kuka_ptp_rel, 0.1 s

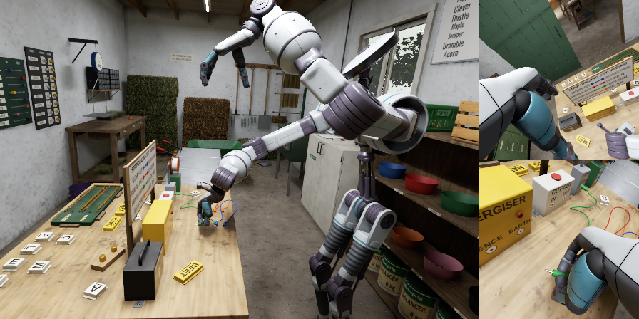R joints 73 15 -78 79 39 -101 143, 753 19 43, 14 25 -96, 20 -96 -22, 0, tips 24 44 133, 27 69 135, 9 57 77. L joints 108 36 -54 99 67 -109 51, 698 138 654, 0 0 -100, -100 0 0, 119, tips 21 14 152, 30 -130 154, 6 -130 154. Torso joints 544. Base. Camera 867 1074 643, -23 -94 -26, -97 23 6

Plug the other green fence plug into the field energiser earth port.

R: PTP_REL {A1 -0.48, A2 -0.67, A3 1.33, A4 -1.13, A5 0.33, A6 -1.31, A7 2.64}
R: SET_thumb({thumb_x -1.1, thumb_y -3.1, thumb_z 3.0})
R: SET_index({index_x -1.5, index_y 3.0, index_z 2.9})
R: SET_middle({middle_x 0.0, middle_y 0.0, middle_z -1.0})
